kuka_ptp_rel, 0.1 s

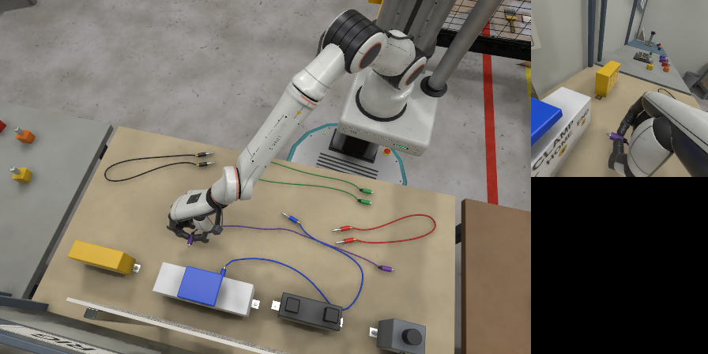R joints 30 42 90 125 -24 -59, 703 -413 864, 36 5 -93, 11 -99 -2, 0, tips 25 51 154, 26 79 156, 9 64 89, -14 61 80, -31 59 72. Torso joints 522. Base. Camera 877 -101 1875, -40 -16 -90, -35 94 -1

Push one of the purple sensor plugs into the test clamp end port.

PTP_REL {A1 -0.06, A2 0.65, A3 -0.89, A4 0.82, A5 -0.55, A6 -0.16}
